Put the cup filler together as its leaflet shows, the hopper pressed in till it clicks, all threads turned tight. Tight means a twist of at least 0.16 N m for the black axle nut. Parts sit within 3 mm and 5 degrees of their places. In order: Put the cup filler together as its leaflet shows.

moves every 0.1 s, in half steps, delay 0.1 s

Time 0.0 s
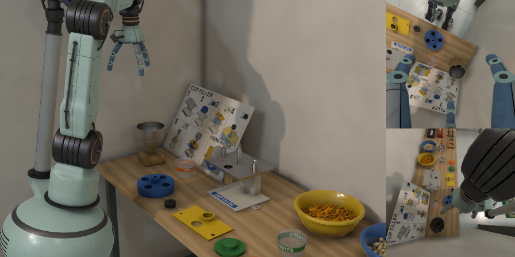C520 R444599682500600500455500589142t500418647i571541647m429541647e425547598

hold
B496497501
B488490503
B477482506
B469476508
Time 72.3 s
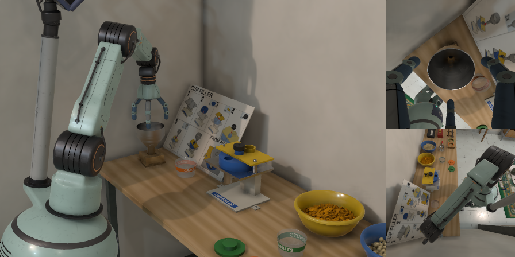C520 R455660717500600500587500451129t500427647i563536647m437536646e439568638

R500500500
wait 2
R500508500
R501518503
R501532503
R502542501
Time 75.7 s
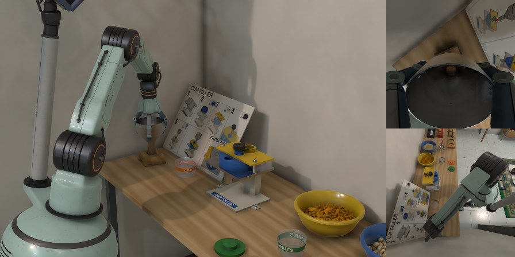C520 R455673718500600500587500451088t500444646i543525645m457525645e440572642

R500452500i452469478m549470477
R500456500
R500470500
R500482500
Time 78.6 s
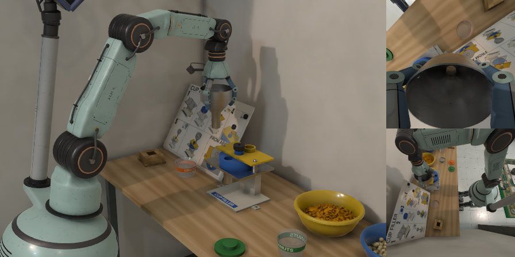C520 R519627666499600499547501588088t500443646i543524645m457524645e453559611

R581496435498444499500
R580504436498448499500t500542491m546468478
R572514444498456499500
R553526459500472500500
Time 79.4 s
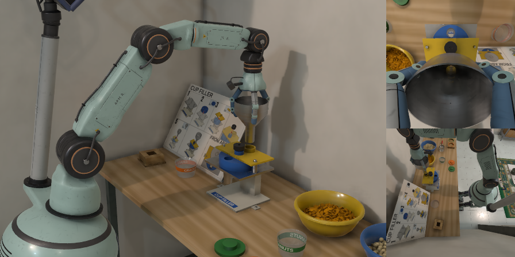C520 R545632645500600498493502600088t500443646i543524645m457524645e467566609

hold
hold
Ri456467480m545467478
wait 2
R498504499
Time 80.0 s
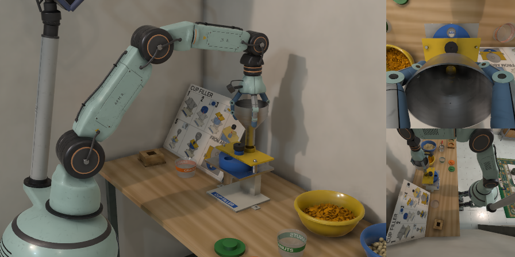C520 R545634645500600498494502600088t500443646i543524645m457524645e467567609

R498508499
R498510499
R498512499
R500512500
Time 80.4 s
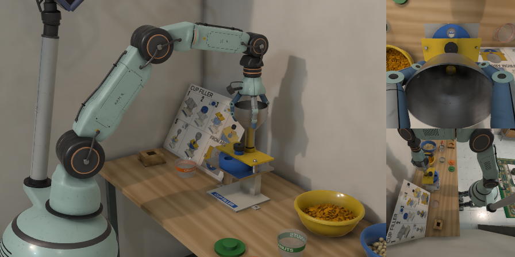C520 R545636645500600498494502600088t500443646i543524645m457524645e467566609

R500510500
R500510500
R500510500
R500512500
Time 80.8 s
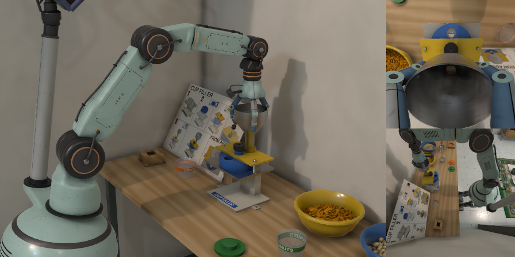C520 R545639645500600498494502600088t500443646i543524645m457524645e467567609

R500510500
Ri457467481m544467479
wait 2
R498510499
R498514499
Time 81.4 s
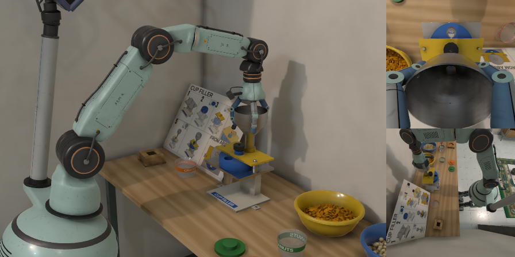C520 R545640645500600498494502600088t500443646i543523645m457523645e467567609

R500518500
R500522500
R500528500i450473476m550473476
R500532500
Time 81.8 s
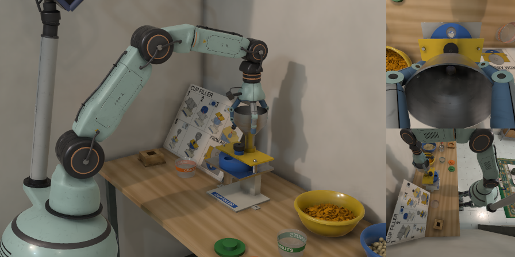C520 R544640645501600498494502600087t500443646i543522645m457523645e467567609

R500536500
R500540500
hold
hold
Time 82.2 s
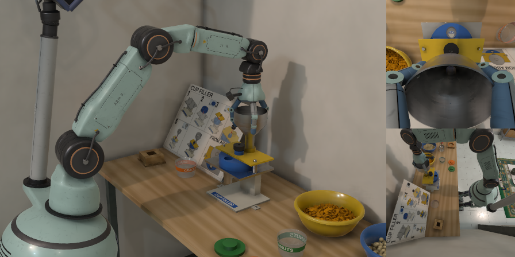C520 R544640645500600498493502600087t500443645i542523645m457524645e468567609

R500534500
R500528500
R500518500
R500508500
R500500500
R500494500
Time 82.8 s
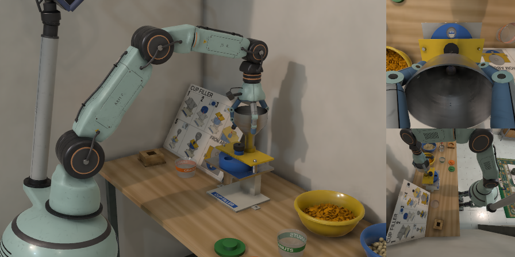C520 R545640645500600497493502600087t500443645i542523645m457524645e468567609

R499490502
R500488500
hold
hold
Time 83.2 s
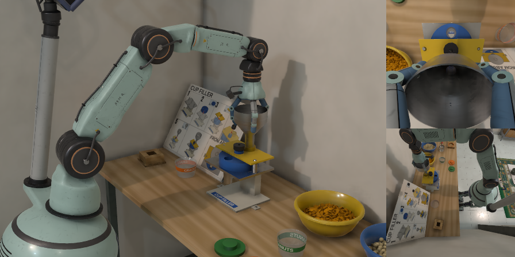C520 R545639645500600498494502600087t500443645i542524645m457524645e467567609

hold
R500502500
R500506500
R500506500
R498506499
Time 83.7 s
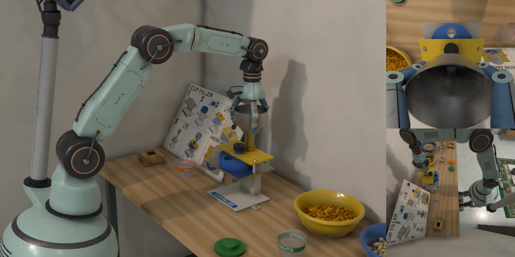C520 R545640645500600498494502600087t500443645i542524645m457524645e467567609

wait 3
R500502500t500522498i473485493m528484493
Rt500500501i500500501m500500501
Rt500498500i501501501m499501501
Rt500496500i503501500m498501500
Rt500492500i510506500m491505500
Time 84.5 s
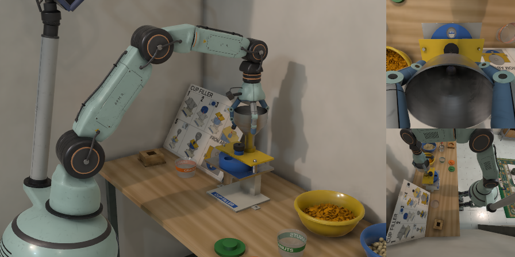C520 R544640645500600498494502600094t500440646i545526646m454526646e467567609

Rt500484500i519512500m481511500
R500502500t500485500i520513500m480512500
Rt500495501i511507500m484510499
Rt500502501i501501500m491506499
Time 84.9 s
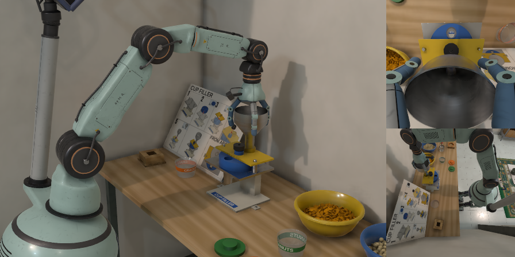C520 R544640645500600498494502600128t500426646i561535646m438535646e467567609

Rt500505501m502500501
R500494500i497498500m507496501
R500486500
R500470500m505497501
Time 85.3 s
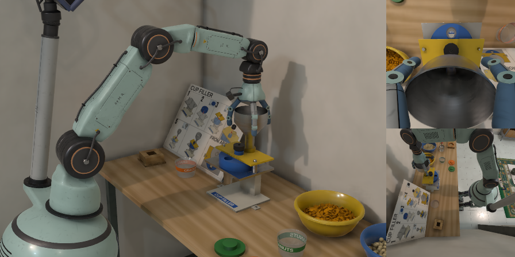C520 R544640645500600498494502600131t500429647i563536646m434539646e467567609

R500454500
R500442500
R502436501
R500436500
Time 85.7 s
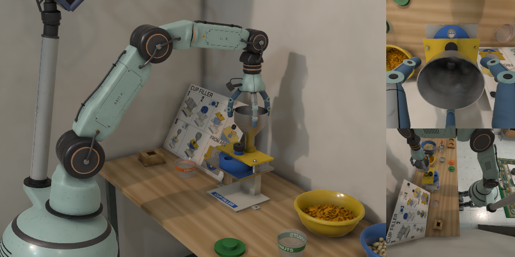C520 R544631645500600498494502600126t500429647i561536646m438536647e466566609

R496436498
R486440491
R472452480
R455468469
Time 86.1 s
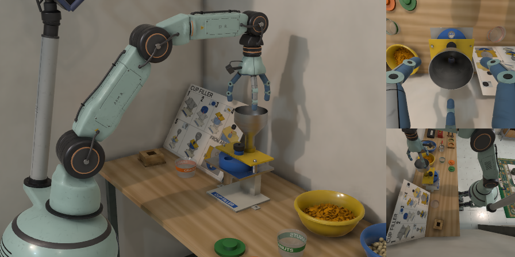C520 R542616643500600498494502600126t500429647i561536646m439536647e464563607

R440486460
R436496458
R440498460
R453500468
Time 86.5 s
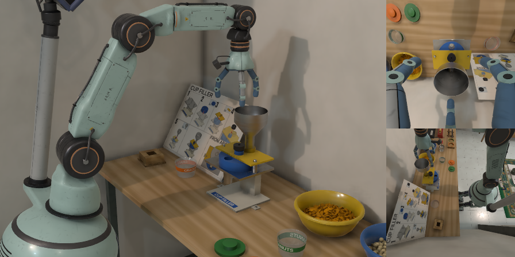C520 R530613635500600498493502600126t500429647i561536646m439536647e449554600

R470500479
R486500489
R493500497
hold
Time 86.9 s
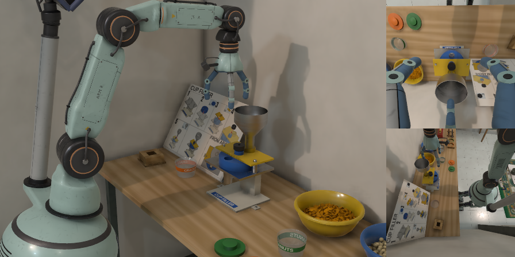C520 R524613631500600498494502600126t500429647i561536646m439536647e445552598

hold
hold
hold
hold
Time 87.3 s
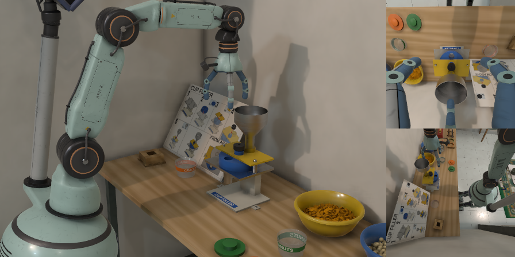C520 R524613631500600498494502600126t500429647i561536646m439536647e445552598

hold
hold
hold
hold
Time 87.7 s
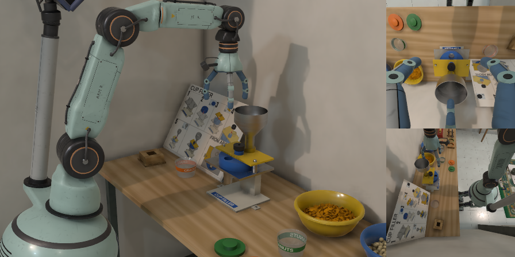C520 R524613631500600498494502600126t500429647i561536646m439536647e445552598

done
